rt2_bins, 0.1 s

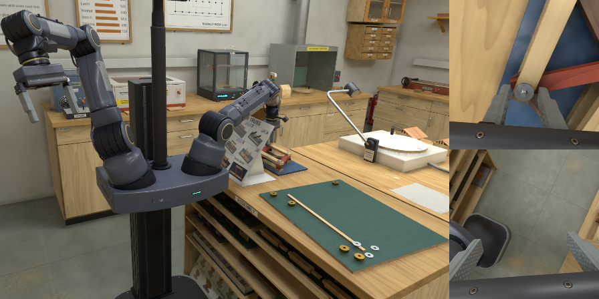R 254 -388 441, 35 20 -91, 50 -86 0, 110. L -236 718 72, 0 0 -100, 28 -96 0, 36. Base. Camera 1237 -487 675, -80 50 -33, 51 86 4

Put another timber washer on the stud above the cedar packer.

0 128 128 128 128 128 128 0 138 124 136 127 127 130 172 128 128 128
